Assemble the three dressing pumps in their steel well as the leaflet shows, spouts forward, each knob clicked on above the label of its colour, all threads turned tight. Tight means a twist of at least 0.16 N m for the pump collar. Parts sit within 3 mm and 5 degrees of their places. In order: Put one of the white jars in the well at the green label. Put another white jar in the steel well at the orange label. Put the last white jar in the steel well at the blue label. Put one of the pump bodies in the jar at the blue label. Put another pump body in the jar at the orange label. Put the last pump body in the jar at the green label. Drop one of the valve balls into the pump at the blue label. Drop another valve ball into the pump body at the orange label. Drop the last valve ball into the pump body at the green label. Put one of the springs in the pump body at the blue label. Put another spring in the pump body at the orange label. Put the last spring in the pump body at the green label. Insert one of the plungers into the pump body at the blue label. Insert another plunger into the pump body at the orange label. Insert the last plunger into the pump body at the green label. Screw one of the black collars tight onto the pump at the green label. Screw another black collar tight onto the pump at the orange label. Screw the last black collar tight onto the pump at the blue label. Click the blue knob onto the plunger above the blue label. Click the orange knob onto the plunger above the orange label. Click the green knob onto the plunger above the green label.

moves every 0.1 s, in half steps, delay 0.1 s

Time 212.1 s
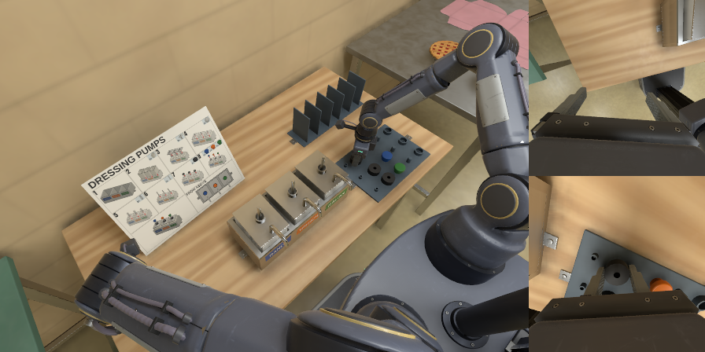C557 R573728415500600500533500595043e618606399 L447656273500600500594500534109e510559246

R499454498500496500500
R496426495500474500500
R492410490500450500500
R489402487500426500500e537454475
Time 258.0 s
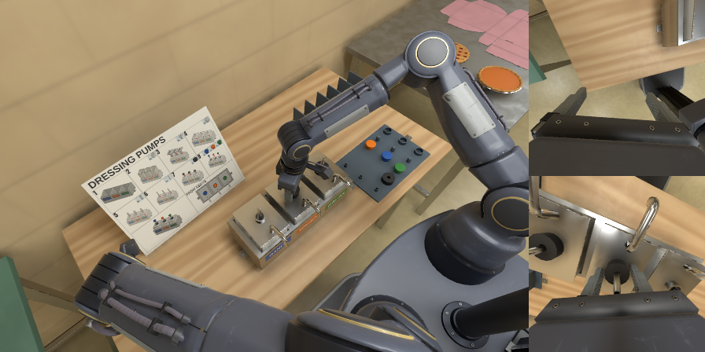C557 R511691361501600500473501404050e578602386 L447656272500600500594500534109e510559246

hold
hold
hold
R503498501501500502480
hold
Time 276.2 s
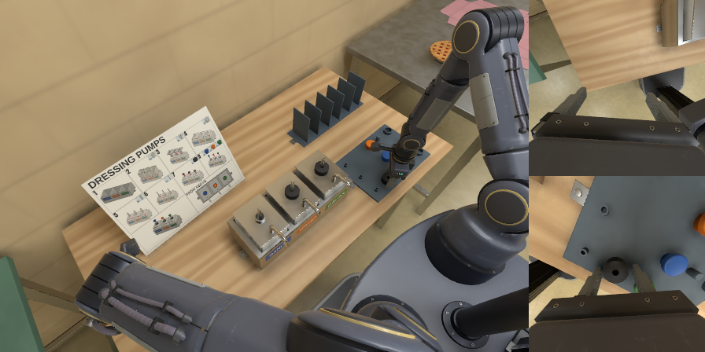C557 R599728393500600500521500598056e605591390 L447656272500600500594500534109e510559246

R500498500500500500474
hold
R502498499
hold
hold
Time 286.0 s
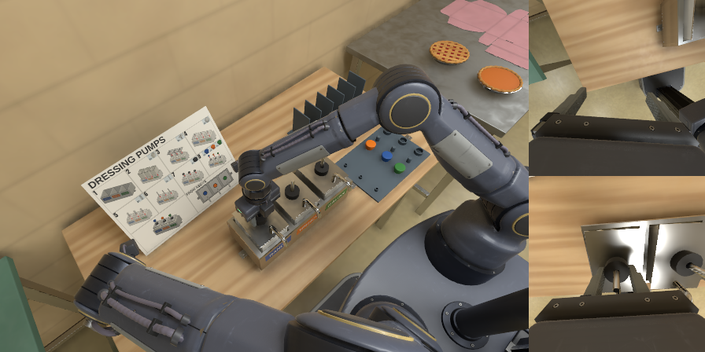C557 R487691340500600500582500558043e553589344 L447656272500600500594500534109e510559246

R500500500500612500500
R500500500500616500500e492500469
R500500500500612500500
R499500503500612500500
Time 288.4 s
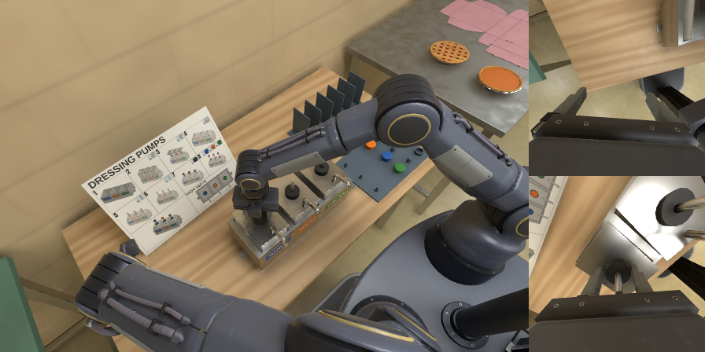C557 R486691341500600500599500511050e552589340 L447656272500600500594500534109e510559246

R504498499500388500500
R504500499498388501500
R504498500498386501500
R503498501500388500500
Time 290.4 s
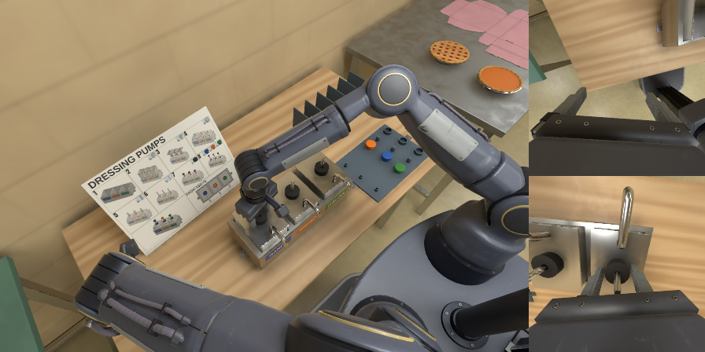C557 R486691341500600500453500412050e556606367 L447656272500600500594500534109e510559246

R502500499498426501500
R503498501501458502500
R504498499500486500500
R504498499500498500500
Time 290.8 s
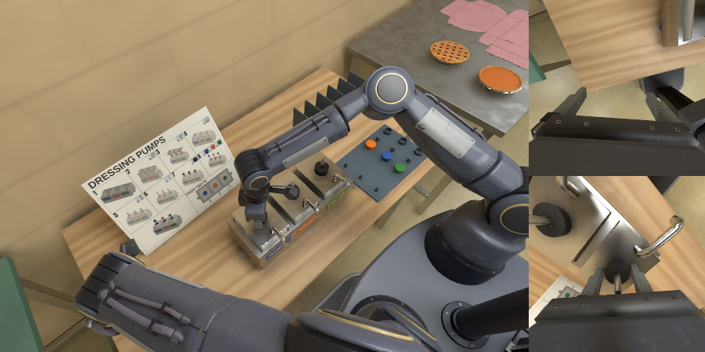C557 R487691341500600500496500400050e556608368 L447656272500600500594500534109e510559246

hold
R503498501500502500480
hold
hold
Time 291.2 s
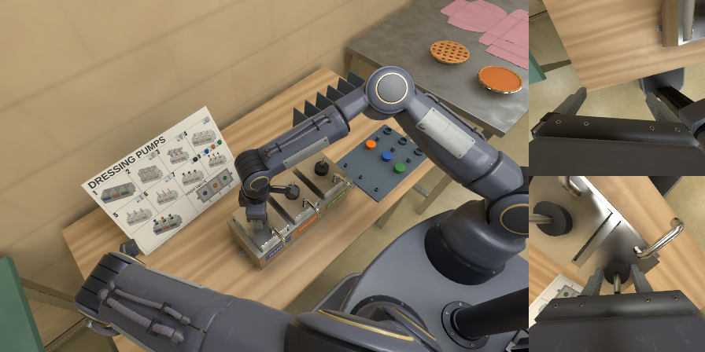C557 R487691341500600500496500400050e556608368 L447656272500600500594500534109e510559246

hold
hold
hold
R502498499501504502500
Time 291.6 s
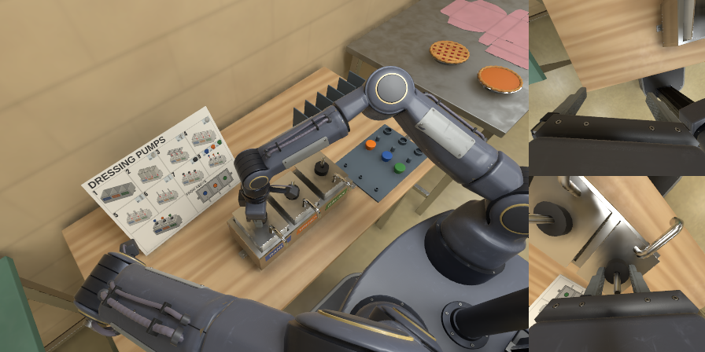C557 R487691341500600500496500400043e556608368 L447656272500600500594500534109e510559246

R502498499501526502500
R504500499500554500500
R504500499500584500500
R504500499500602500500e498486488
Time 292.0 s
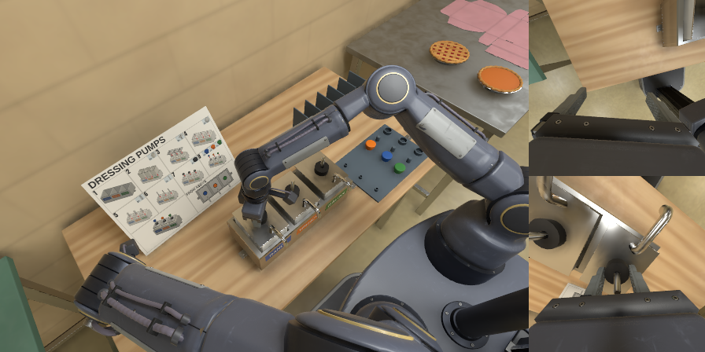C557 R487691341500600500460500408043e556606367 L447656272500600500594500534109e510559246

R504500499500610500500
R504500499500614500500
R504500499500614500500
R502500499500616500500
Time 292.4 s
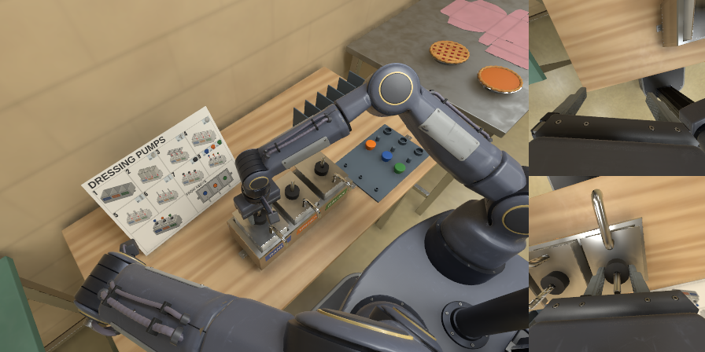C557 R487691341500600500406500465043e555601363 L447656272500600500594500534109e510558246

R502500499500614500500e495488481
R502500499500612500500
R502500499500614500500
R502500499500612500500
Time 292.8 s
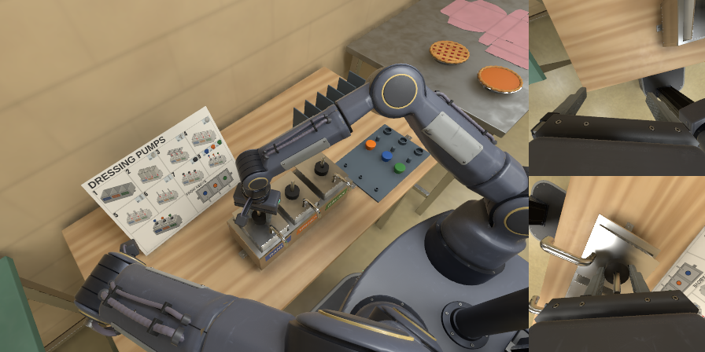C557 R487691341500600500407500536043e555599360 L447656272500600500594500534109e510559246

R502500499499612498500
R502500499499614498500
R502500499500614500500
R503500501500612500500
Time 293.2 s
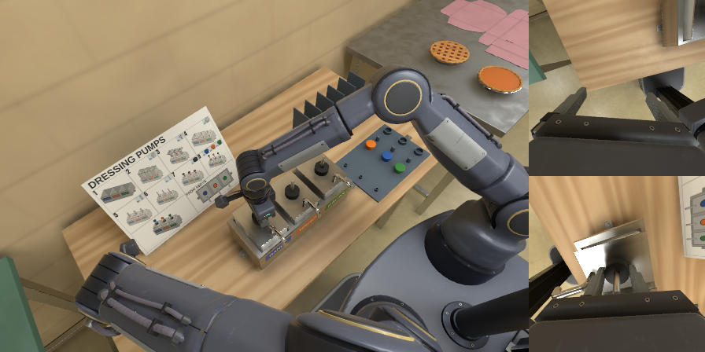C557 R487691340500600500472500596043e554594353 L447656272500600500594500534109e510559246

R503500501500614500500
R503500501500614500500e495490476
R503500501500614500500
R503500501500614500500
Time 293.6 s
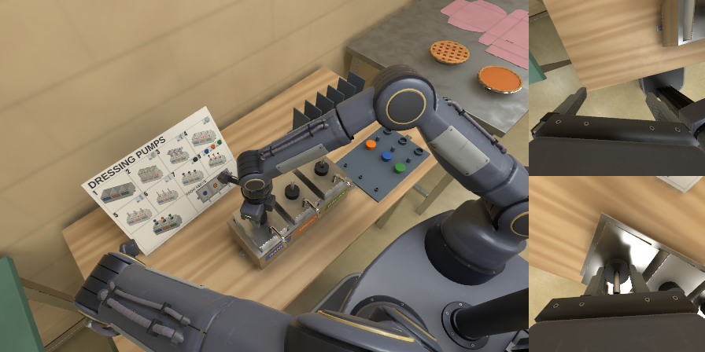C557 R487692340500600500552500585043e553591347 L447656272500600500594500534109e510558246

R503500501500612500500
R503500501500612500500
R503500501500612500500
R503500501500612500500
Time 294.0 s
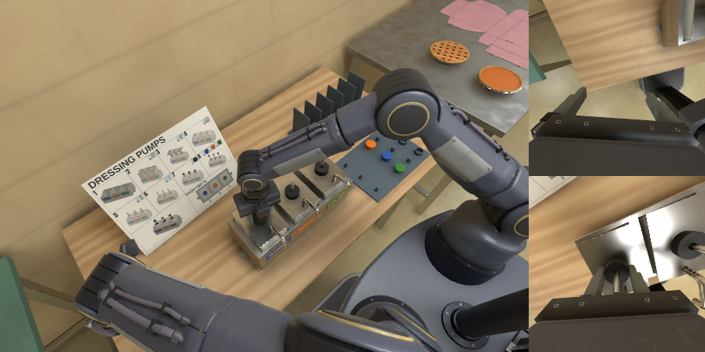C557 R487692340500600500598500521043e552589340 L447656272500600500594500534109e510558246

R503500501500614500500
R503500501500614500500
R504500500500612500500
R504500500500612500500
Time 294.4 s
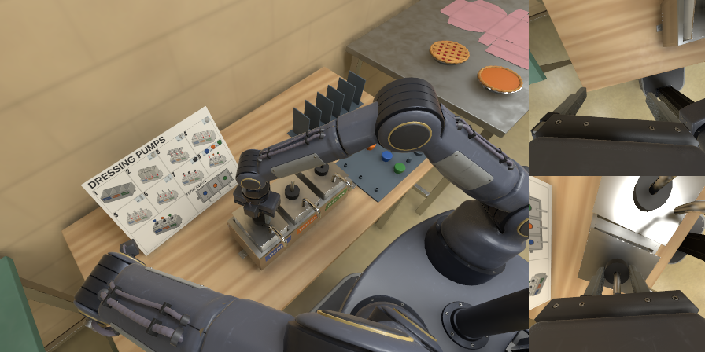C557 R486692341500600499582500443043e551588332 L447656272500600500594500534109e510558246

R504500500500614500500
R504500499500610500500e494506468
R504500499500594500500
R504500500500574500510
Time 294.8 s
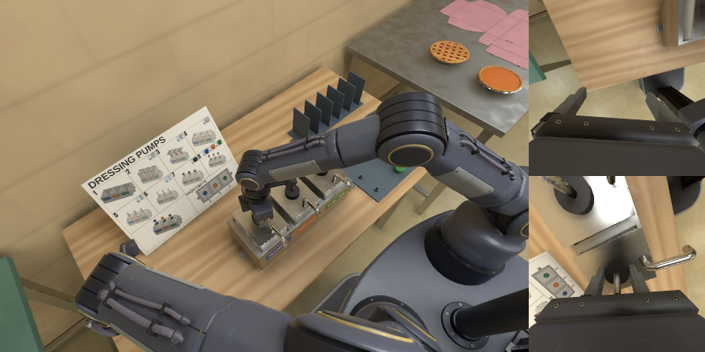C557 R486692341499600500518500402043e550589325 L447656272500600500594500534109e511559246

R504500500500542500507e493506477
hold
hold
R502498499
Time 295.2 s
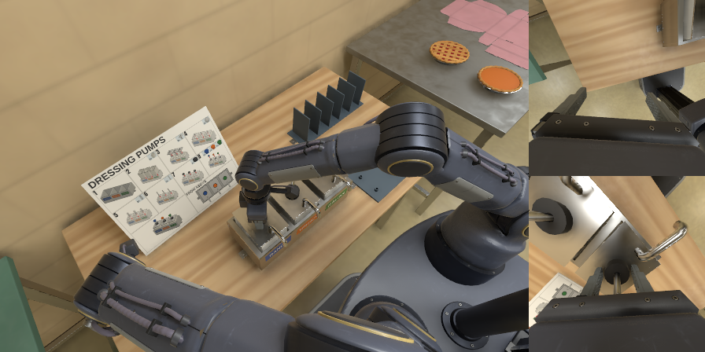C557 R487692341500600500499500400053e549589322 L447656272500600500594500534109e510559246

R502498499500500500500
R502498499500496500500
R502498499500472500500
R502498499500444500500
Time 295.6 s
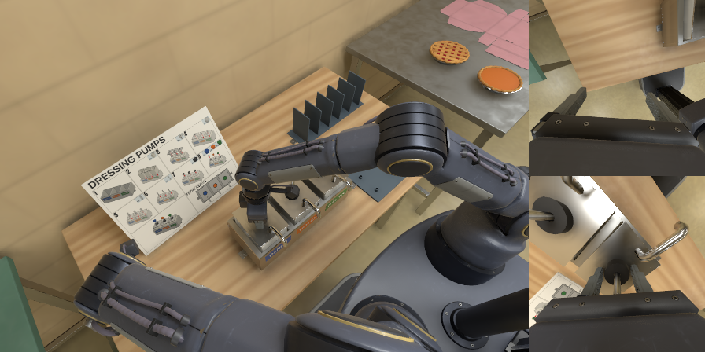C557 R487692341500600500507500400050e549589323 L447656272500600500594500534109e510559246

R503498501500416500500
R502498499500398500500
R502498499500388500500
R502498499500386500500
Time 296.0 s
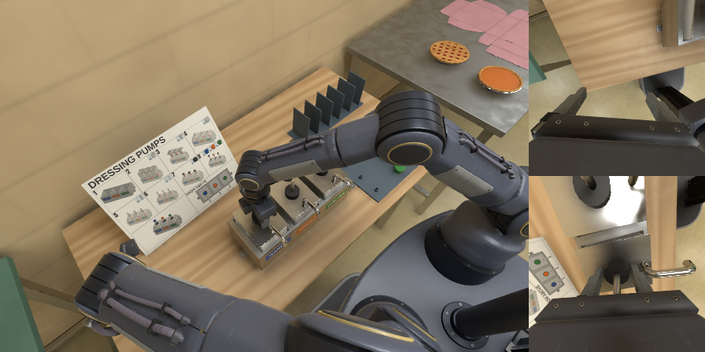C557 R486692341500600500569500428050e550589329 L447656272500600500594500534109e510559246

R504498500500388500500
R504498500500390500500
R504498499498386501500
R502498499498388501500
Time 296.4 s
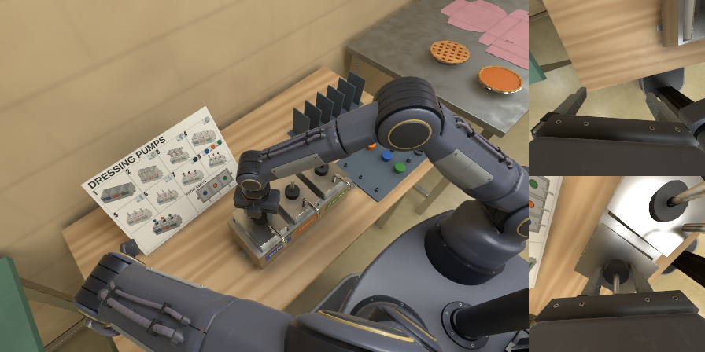C557 R487692340500600500600500502050e551589337 L447656272500600500594500534109e510559246

R503498501500388500500
R502498499500388500500
R502498499501388502500
R504500499500386500500
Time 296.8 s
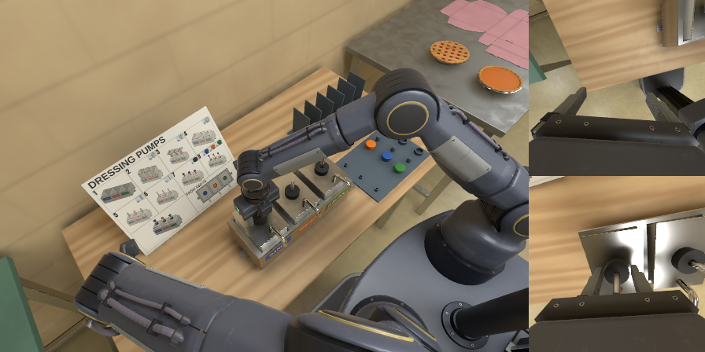C557 R486692341500600500568500574050e552590344 L447656272500600500594500534109e510559246

R504500499500386500500e505516541
R503498501500390500500
R503498501500388500500
R504500499500386500500
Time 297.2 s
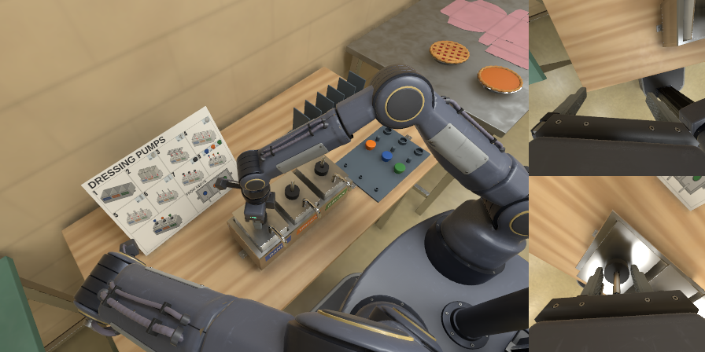C557 R487692341500600500492500600050e553593351 L447656272500600500594500534109e510559246

R504500499500384500500
R502498499500386500500
R503498501500386500500
R503498501498386501500
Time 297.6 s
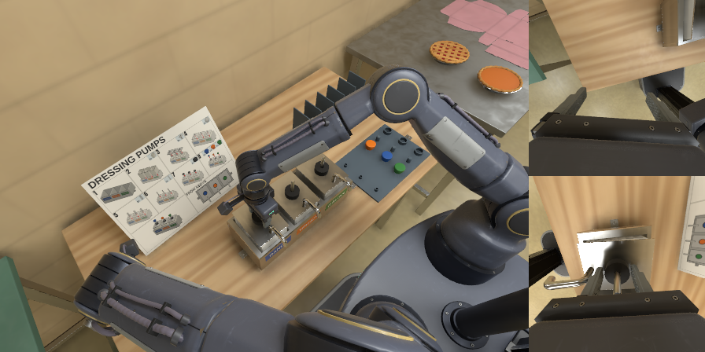C557 R486692340500600500428500569050e554596356 L447656272500600500594500534109e510559246

R504500500500386500500
R502500499500386500500
R501498497500388500500
R503498501501388502500
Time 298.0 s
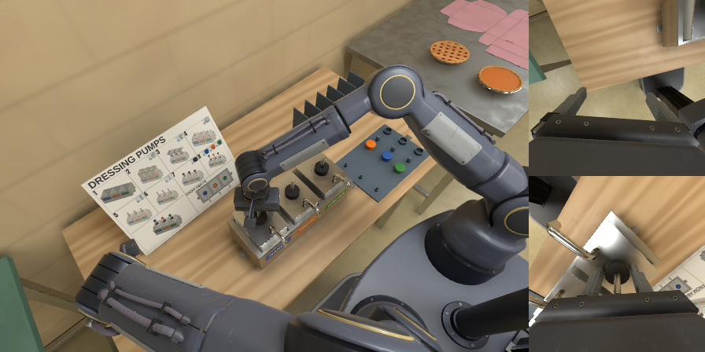C557 R486692341501600500401501484050e555601361 L447656272500600500594500534109e510559246

R504498499499388503500e503524525
R504498499500388500500
R502498499500386500500
R503498501500390500500
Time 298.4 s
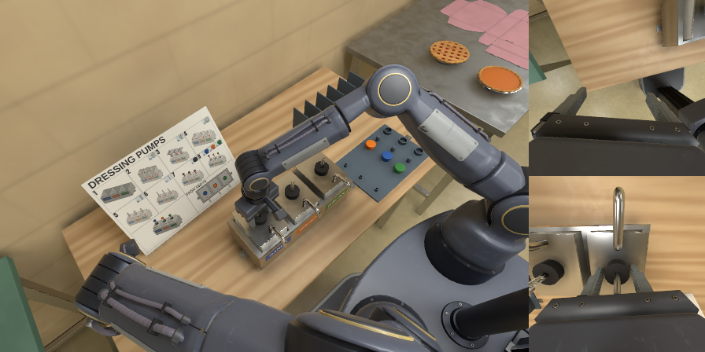C557 R487692340500600500444500417050e555605366 L447656272500600500594500534109e511559246

R503500501500404500500
R502500499500426500500
R502498499498458501500
hold
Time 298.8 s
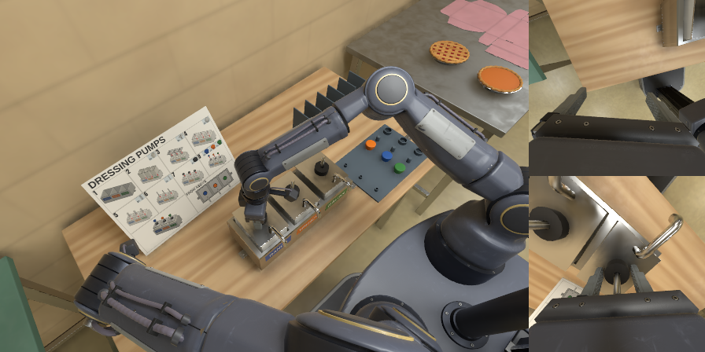C557 R486692340500600500496500400050e555608368 L447656272500600500594500534109e511559246

hold
hold
R504498499501500502480
hold
hold
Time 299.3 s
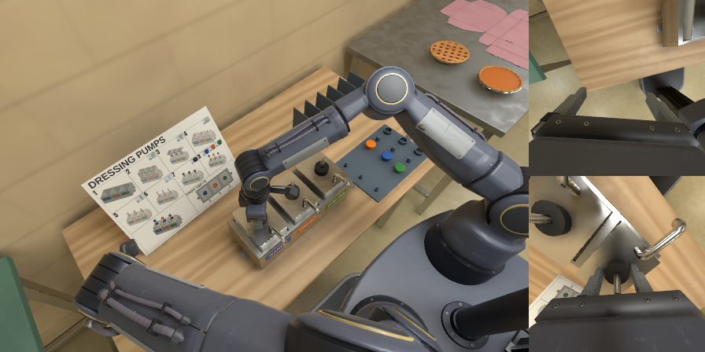C557 R487692340500600500496500400050e556607368 L447656272500600500594500534109e511559246

hold
hold
hold
R502500499500516500500
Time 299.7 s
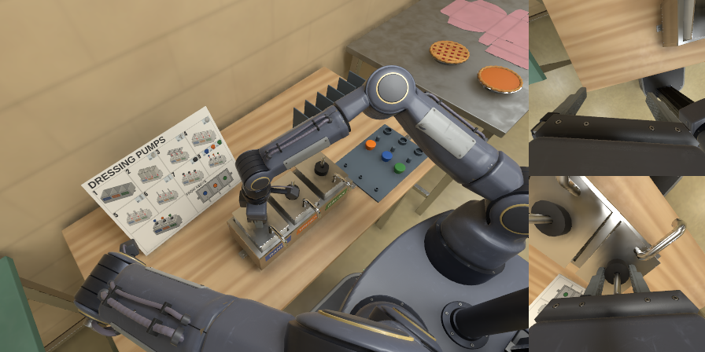C557 R487692341499600500496500400043e556607368 L447656272500600500594500534109e511559246

R502500499500540500500
R504500499500568500500e497494493
R504500499500590500500
R504500499499606498500
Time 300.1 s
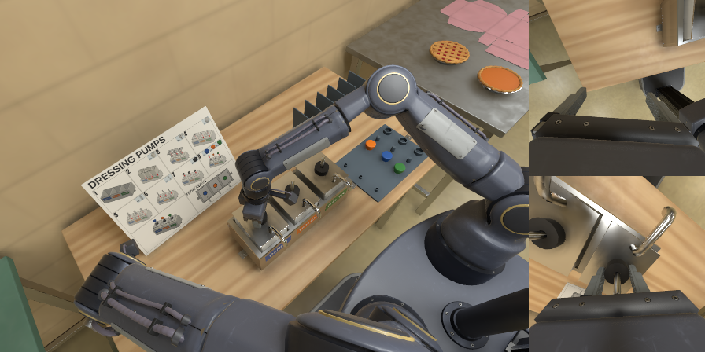C557 R487692340499600500462500408043e556605366 L447656272500600500594500534109e510559246

R504500499499608498500
R504500500500610500500
R504500500500610500500e496486484
R504500500499608498500
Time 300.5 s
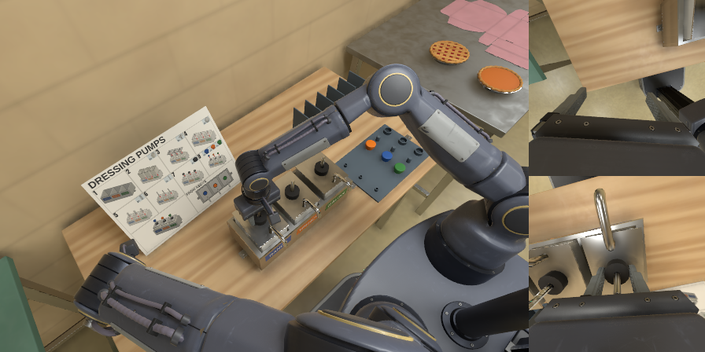C557 R487692340500600500408500462043e555601363 L447656272500600500594500534109e511559246

R504500500499610498500
R504500500500608500500
R504500500501610497500
R504500500499608498500
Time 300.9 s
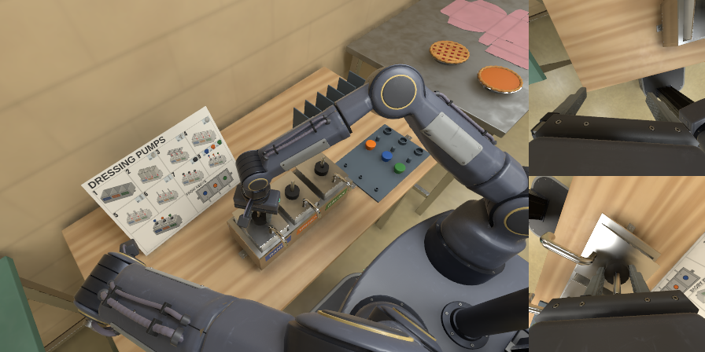C557 R486692340500600500408500539043e554597358 L447656272500600500594500534109e510559246

R504500500500608500500
R504500500499610498500e494490479
R504500500499612498500
R504500500499610498500
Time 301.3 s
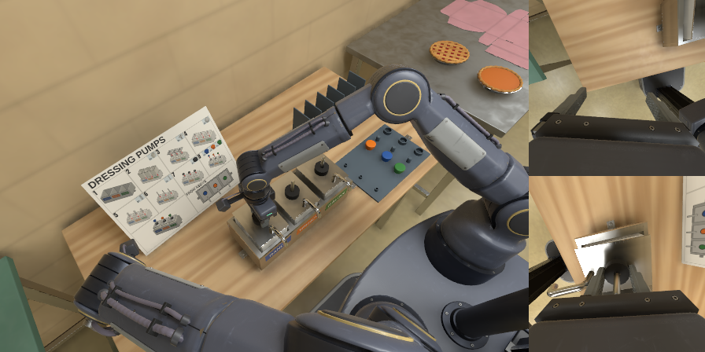C557 R486692340500600500463500593043e554594353 L447656272500600500594500534109e510558246

R504500499499610498500
R504500499499608498500
R504500499500608500500
R504500499500608500500
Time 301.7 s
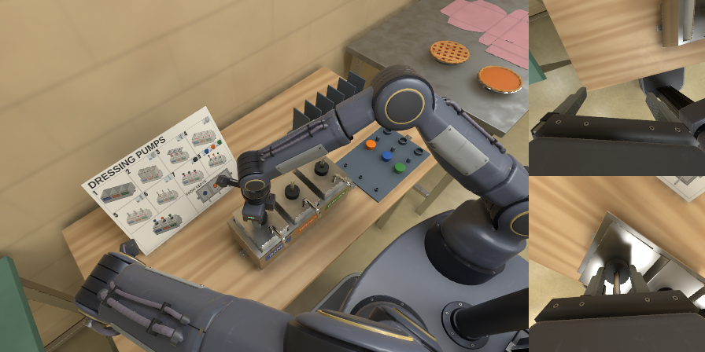C557 R486692341500600500540500591043e552591346 L447656272500600500594500534109e510558246

R504500499500610500500
R504500499500610500500
R504500499500610500500
R504500499500608500500
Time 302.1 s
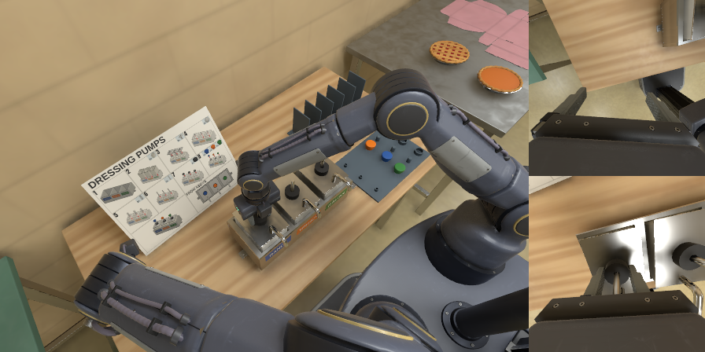C557 R487692341500600500594500535043e551589339 L447656272500600500594500534109e510558246

R504500499500608500500e496498472
R502500499500612500500
R502500499500610500500
R502500499500610500500
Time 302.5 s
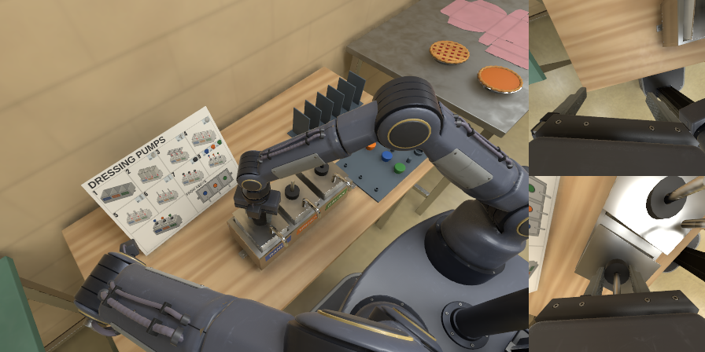C557 R487692341500600500591500458043e550588332 L447656272500600500594500534109e510559246

R502500499500608500500
R502500499500598500500
R502500499500582500500
R502500499500566500500
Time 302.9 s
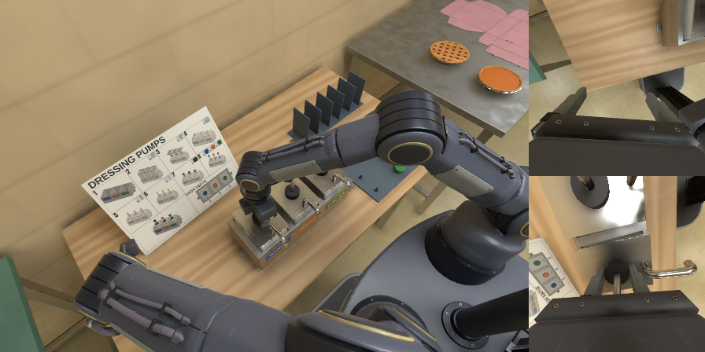C557 R487693340500600500545500410043e550589326 L447656272500600500594500534109e510559246

R502500499500550500500
R502500499500536500500
R502500499500526500500
R503500501500518500500
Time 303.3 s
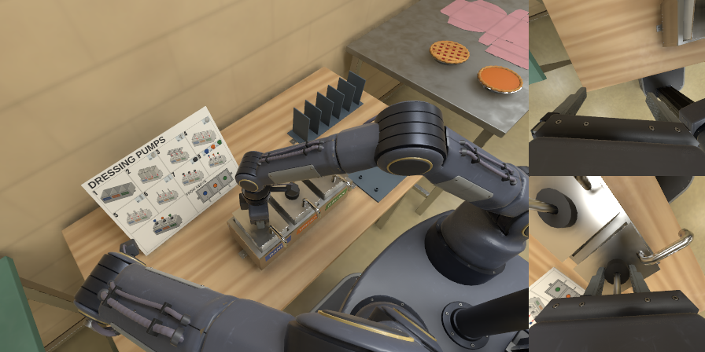C557 R487693340500600500505500400043e549589322 L447656272500600500594500534109e510559246

hold
hold
R503500501500502500510
R503500501500502500507
hold
